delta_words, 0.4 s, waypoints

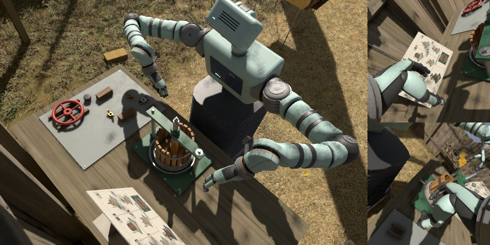R -33 902 748, 1 100 -1, 65 -1 -76, 20, tips 14 16 91, 14 61 91, 5 37 62. L 173 783 296, 0 100 0, 95 0 31, 66, tips 13 0 105, 17 -79 106, 4 -79 105. Base. Camera 1042, 7 83 55, 100 -8 0

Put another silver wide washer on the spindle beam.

R left 81 down 100 away 63 tipaway 1 ccw 5 open 1t500500500i500500500m500500500 L right 0 tipaway 0t500500500i500500500m500500500 B500500500
